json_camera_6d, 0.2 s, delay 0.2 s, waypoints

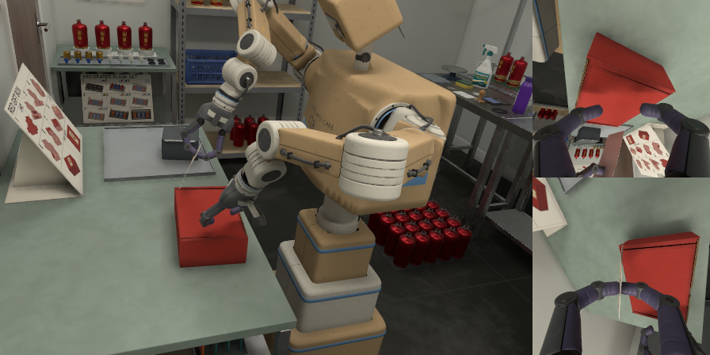R -180 -51 1123, -49 83 25, 87 45 21, 0, tips 0 -8 129, 0 4 130. L -105 93 1019, -44 53 73, -73 26 -63, 48, tips 0 33 130, 0 -32 131. Base. Camera 685, 10 -88 -47
{"right": {"position": [-0.180, -0.051, 1.123], "rotation": [-0.061, -0.321, 0.945, 0.867, 0.452, 0.209], "gripper": 0.000, "thumb": [0.000, -0.008, 0.129], "index": [0.000, 0.004, 0.130]}, "left": {"position": [-0.105, 0.093, 1.019], "rotation": [0.520, 0.810, -0.271, -0.732, 0.258, -0.630], "gripper": 0.048, "thumb": [0.000, 0.033, 0.130], "index": [0.000, -0.032, 0.131]}, "base": [0.000, 0.000, 0.000]}

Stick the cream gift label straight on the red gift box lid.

{"right": {"position": [-0.164, -0.015, 1.066], "rotation": [-0.308, -0.322, 0.895, 0.840, 0.350, 0.415], "gripper": 0.000, "thumb": [0.000, 0.005, 0.120], "index": [0.000, -0.018, 0.113]}, "left": {"position": [-0.105, 0.093, 1.019], "rotation": [0.522, 0.808, -0.272, -0.729, 0.258, -0.634], "gripper": 0.049, "thumb": [0.000, 0.033, 0.130], "index": [0.000, -0.032, 0.131]}, "base": [0.000, 0.000, 0.000]}
